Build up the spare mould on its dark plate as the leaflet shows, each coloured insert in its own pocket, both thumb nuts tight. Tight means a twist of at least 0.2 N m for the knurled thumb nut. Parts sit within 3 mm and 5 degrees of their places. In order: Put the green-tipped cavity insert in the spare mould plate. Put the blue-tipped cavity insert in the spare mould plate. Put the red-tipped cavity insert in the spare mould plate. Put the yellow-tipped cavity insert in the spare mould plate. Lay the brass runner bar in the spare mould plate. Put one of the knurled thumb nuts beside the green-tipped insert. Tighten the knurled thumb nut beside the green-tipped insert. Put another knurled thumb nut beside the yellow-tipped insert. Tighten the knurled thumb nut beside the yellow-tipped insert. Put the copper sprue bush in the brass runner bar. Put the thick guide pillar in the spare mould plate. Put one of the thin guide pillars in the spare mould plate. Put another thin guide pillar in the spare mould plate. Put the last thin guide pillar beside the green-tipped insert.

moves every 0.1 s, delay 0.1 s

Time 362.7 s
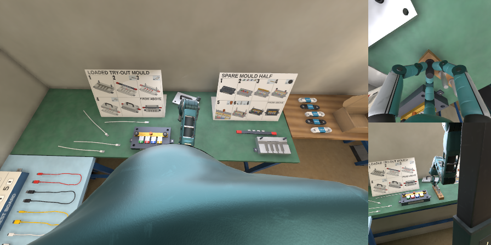C563 R504692356500600500519500402012t500486651i513507651m487507650e501642273

hold
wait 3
R500499500
R500497500
R500494500
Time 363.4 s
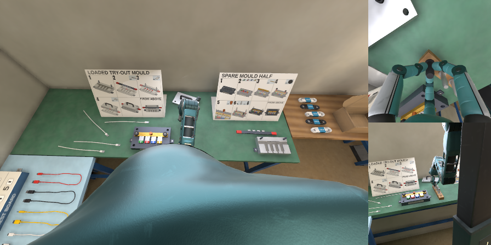C563 R504692356500600500519500402012t500486650i513507651m487507650e501641273

R500491500
R500489500
R500488500
R500489500t500516491i477487484m522488485
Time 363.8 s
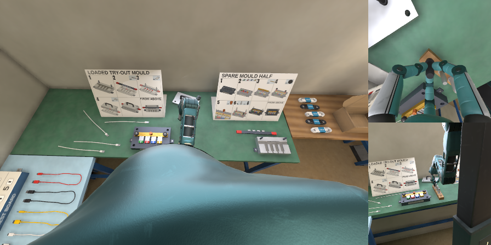C563 R504687356500600500519500402012t500486650i513507651m487507650e501641274

R500492500t500518489i475486481m525486482
Rt500520488i472484479m527485479
Rm527485479
R500499500
